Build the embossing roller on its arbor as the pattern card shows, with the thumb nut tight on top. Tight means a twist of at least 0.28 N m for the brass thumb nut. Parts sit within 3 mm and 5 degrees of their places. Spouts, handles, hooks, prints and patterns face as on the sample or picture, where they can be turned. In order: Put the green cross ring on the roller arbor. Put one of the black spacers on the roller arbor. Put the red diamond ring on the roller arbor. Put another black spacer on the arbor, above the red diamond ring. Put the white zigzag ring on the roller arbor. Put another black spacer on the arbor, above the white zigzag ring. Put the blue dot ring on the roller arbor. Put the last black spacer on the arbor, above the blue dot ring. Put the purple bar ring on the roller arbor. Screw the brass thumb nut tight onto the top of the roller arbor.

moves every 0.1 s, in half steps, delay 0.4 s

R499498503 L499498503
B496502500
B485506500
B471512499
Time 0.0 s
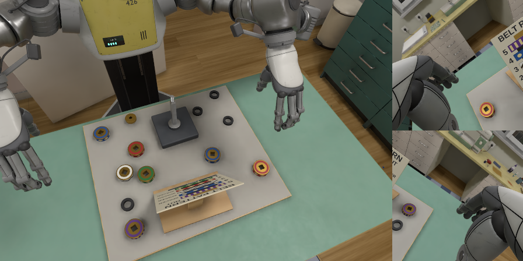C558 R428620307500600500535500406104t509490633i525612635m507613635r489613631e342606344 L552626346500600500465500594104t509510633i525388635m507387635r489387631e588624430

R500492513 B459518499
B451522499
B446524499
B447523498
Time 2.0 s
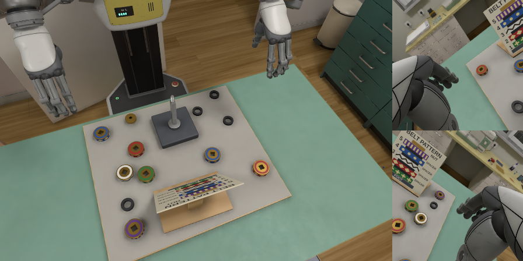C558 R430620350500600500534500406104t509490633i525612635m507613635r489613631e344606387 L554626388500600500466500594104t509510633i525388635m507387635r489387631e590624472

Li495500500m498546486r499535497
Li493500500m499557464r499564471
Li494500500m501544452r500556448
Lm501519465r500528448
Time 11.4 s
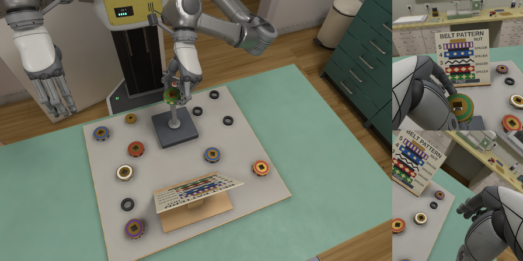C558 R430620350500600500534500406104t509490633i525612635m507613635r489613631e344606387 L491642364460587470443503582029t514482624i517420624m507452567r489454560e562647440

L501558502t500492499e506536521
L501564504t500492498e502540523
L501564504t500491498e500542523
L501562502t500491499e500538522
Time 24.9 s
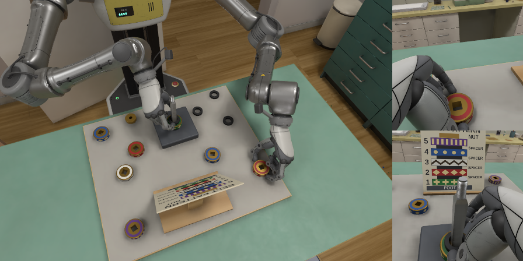C558 R491668363549587496492499400023t515520622i518572624m507548572r489545564e384644377 L558682328457586475450500586032t514483623i516417624m507453580r489457571e572652452

R427510414502490499500t499497501m500500502e420508526 Lt500494501i501507498m500500497r500500497
R433516408499492498500t500501500i500503502 L498496501t500492501i501509498m500500496
R435520407499492498500t500502500i500501501 L496482501t500493500r500500497
R436518409499492498500 L491464505t500492498i501508498m500500497r500500497
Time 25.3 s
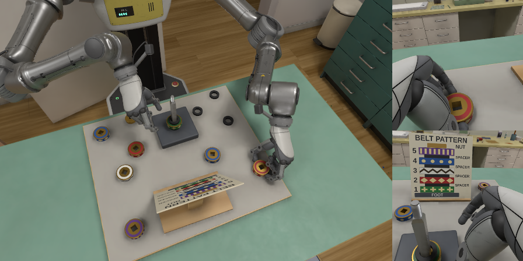C558 R475661356549587498498499400047t511506633i516591632m507547579r489544570e364640379 L558682328457587475450500586030t514482623i517419623m507453580r489457571e572652452

R441524415500492500500t500501500 L472446521t500491497m500500497r500500497
R449530427498494501500 L450436538500502500500t500491498m500500497r500500497e516486515
R468536454497496499500 L434438551t500492498m500500497r500499497e519484516
R487536482 L425442556500502500500
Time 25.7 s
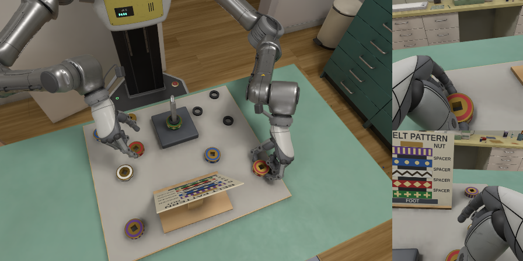C558 R461665336549587502505500400050t511505634i516596635m507547580r489543571e352641384 L558680328457586475450500586029t514482625i517421623m507453576r489457568e572651452

R497524497 L421444557t500492499m500500497r500499497
L423444557501504502500
L420444555t500492499m500500497r500499498
L419442556
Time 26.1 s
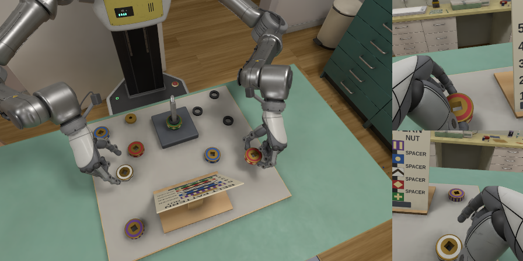C558 R453671323549587504509500400049t511506634i516596636m507547580r489543571e348643386 L549669334457587475450500587029t514482624i517421623m507453573r489456564e576649455

L419442556t500491499m500499498r500498499
L421444557502504499500
L420442555e495472481
L420442555
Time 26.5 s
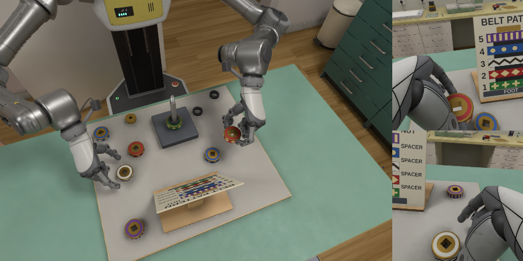C558 R452674322550587504509500400049t511506634i516596636m507547580r489543571e348644387 L532658346456586475451501587029t514482624i517421623m507453569r489455561e578648457

L422446555
L431452549501504502500
L448460537
L465472526
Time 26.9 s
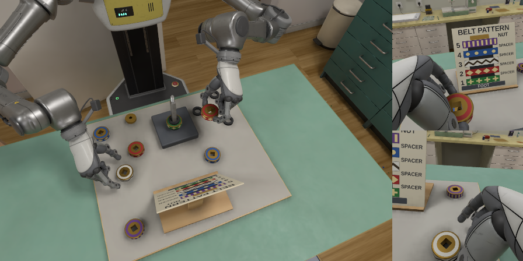C558 R452674322550587504509500400049t511506634i516596636m507547580r489543571e348644387 L516647357456586475452501588029t514482624i517421623m507452567r489453560e577644455

L482486515
L494492507
hold
Lt501492498i501507499
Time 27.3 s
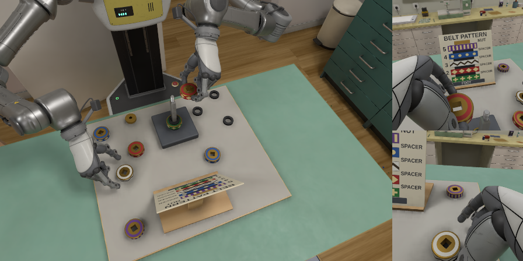C558 R452674322550587504509500400049t511506634i516596636m507547580r489543571e348644387 L501638367456586476453501588029t514482624i517421623m507452567r489453560e574639449

hold
hold
R501496504 L503498503
hold
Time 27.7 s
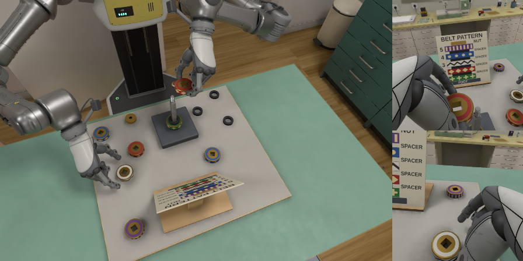C558 R452674322550587504509500400049t511506634i516596636m507547580r489543571e348644387 L499636369455586476453500588029t514482624i517421623m507452567r489453560e573638448

L501498504
hold
hold
L485498495499500498500
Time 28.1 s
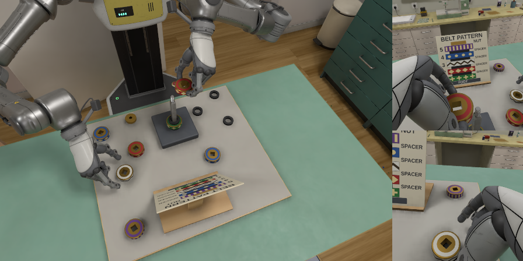C558 R452674322550587504509500400049t511506634i516596636m507547580r489543571e348644387 L499636369455586476453500588029t514481623i517420624m507452567r489453560e573638448

L472500487
L461502482499498498500
L461508482497498499500
L475512490
L491516499
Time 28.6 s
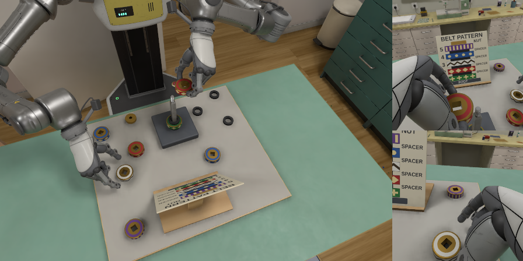C558 R452674323550587504509500400049t511506634i516596636m507547580r489543571e348644387 L497636368456587476453500589029t514481623i517420624m507452567r489453560e571638445

L499520503
L501522504
L501524504
L501526504
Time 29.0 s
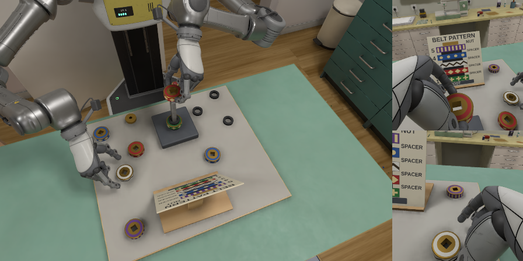C558 R452674322550587504509500400049t511506634i516596636m507547580r489543571e348644387 L491638364457587475453502588029t514481623i517420624m507452567r489453560e567639441

L501532502e504518509
L501540502
L503550503
L501560504
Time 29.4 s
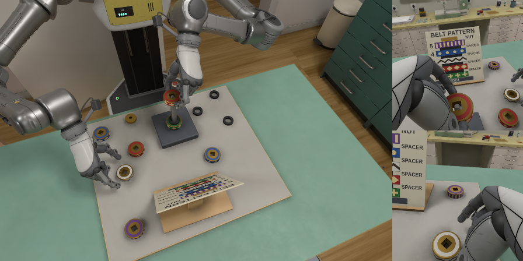C558 R452674323550587504509500400049t511506634i516596636m507547580r489543571e348644387 L491644364457587475453502588029t514481623i517420624m507452567r489453560e567644443

L501562502
L501558502
L501544504
L501528504
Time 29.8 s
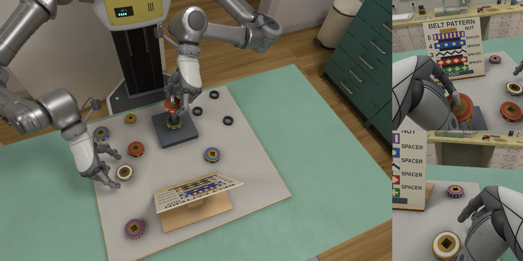C558 R452674323550587504509500400049t511506634i516596636m507547580r489543571e348644387 L491654364457587475453502588029t514481623i517420624m507452567r489453560e567650446

L501512502
hold
hold
hold
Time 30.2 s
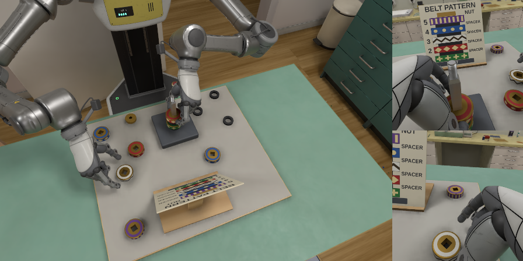C558 R452674323550587504509500400049t511506634i516596636m507547580r489543571e348644387 L491665364457587475453502588029t514481623i517420624m507452567r489453560e567656449

L501498504500502500500t500495499i501505499
Lt500499500i500501500
L501498502500502500500t500500501i500499500
Lt500501501
Lt500501502i500499500
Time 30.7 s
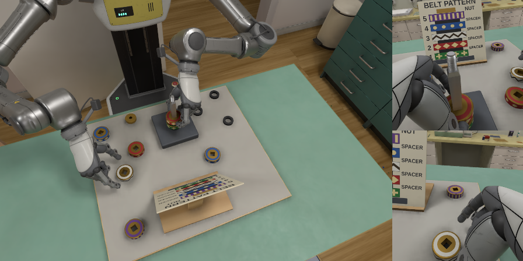C558 R452674323550587504509500400049t511506634i516596636m507547580r489543571e348644387 L491667364457587475453502588029t514481623i517420624m507452567r489453560e567658449

L501494504t500501502i500499500
L504482505t499504505i500496501
L512470508500502500500t499506505i500492505m500501505r500502504e513476501
L526464524500508500500t499504503i499494505m500502508r500501505e533468520
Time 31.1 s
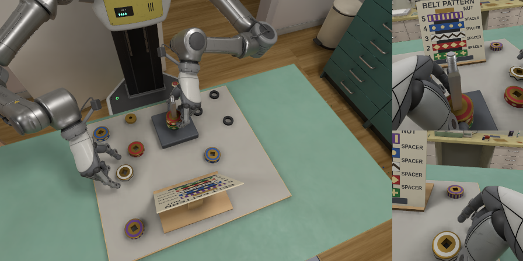C558 R452674323550587504509500400049t511506634i516596636m507547580r489543571e348644387 L491667364456587476454502589032t514483624i517419624m507452567r489453560e567658450

L541464540500516500500t500501500i500497503m500502508r500501506
L553478551500524500500t500499498m500500507r500501506
L561496554502530499500r500501505
L566520550503534501500m500499503r500501504
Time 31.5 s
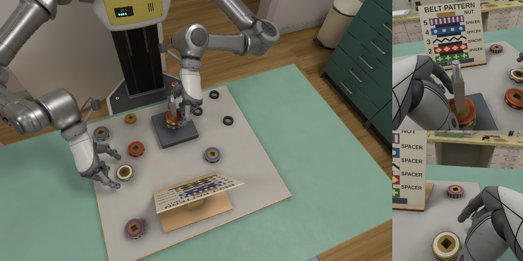C558 R452674322550587504509500400049t511506634i516596636m507547580r489543571e348644387 L494662366456587477456502590040t513488630i516411629m507453572r489455563e571653451

L563542543503534501500r500501502
L553556533501526502500
L539556524501518502500
L520548514500510500500
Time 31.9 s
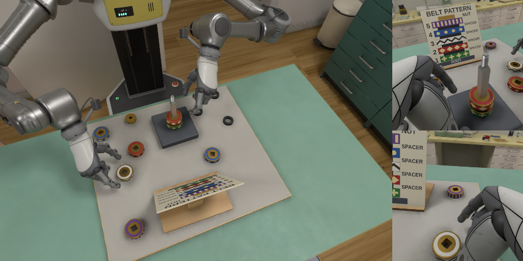C558 R452674323550587504509500400049t511506634i516596636m507547580r489543571e348644387 L504660376453587485472501596039t513487628i517411629m507453579r489456570e580650462

L507536506502506499500
L501518504
L501504502500500500500
hold
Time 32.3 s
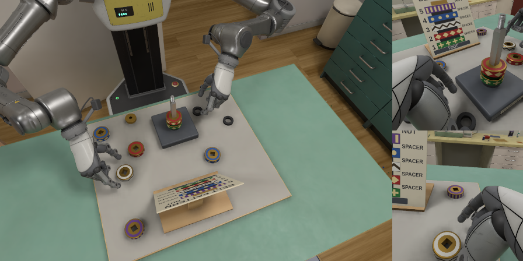C558 R452674323550587504509500400049t511506634i516596636m507547580r489543571e348645387 L514672382450587494489500599039t513487628i517411629m507453580r489457571e588651479

hold
hold
hold
hold
